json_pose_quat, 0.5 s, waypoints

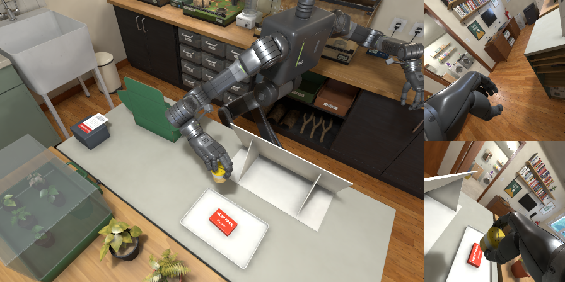R 234 -625 1005, 38 0 -93, 92 11 38, 48, tips 15 15 124, 24 77 125, 6 78 125, -10 43 56, -22 41 51. L 471 241 986, 22 -13 -97, -83 49 -26, 30, tips 15 -25 124, 21 -69 125, 4 -70 125, -12 -70 121, -28 -72 110. Base. Camera 568 -941 1660, -51 43 -75, 63 77 1
{"right": {"position": [0.234, -0.625, 1.005], "rotation": [0.143, 0.653, 0.732, 0.130], "gripper": 0.048, "thumb": [0.015, 0.015, 0.124], "index": [0.024, 0.077, 0.125], "middle": [0.006, 0.078, 0.125], "ring": [-0.010, 0.043, 0.056], "little": [-0.022, 0.041, 0.051]}, "left": {"position": [0.471, 0.241, 0.986], "rotation": [0.067, -0.493, 0.860, -0.111], "gripper": 0.030, "thumb": [0.015, -0.025, 0.124], "index": [0.021, -0.069, 0.125], "middle": [0.004, -0.070, 0.125], "ring": [-0.012, -0.070, 0.121], "little": [-0.028, -0.072, 0.110]}, "base": [0.000, 0.000, 0.000]}

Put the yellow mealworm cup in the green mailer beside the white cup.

{"right": {"position": [0.058, -0.539, 1.062], "rotation": [0.199, 0.693, 0.684, 0.109], "gripper": 0.033, "thumb": [0.016, 0.025, 0.123], "index": [0.023, 0.073, 0.124], "middle": [0.006, 0.074, 0.124], "little": [-0.021, 0.041, 0.052]}, "left": {"thumb": [0.014, -0.025, 0.124], "ring": [-0.013, -0.071, 0.122]}}
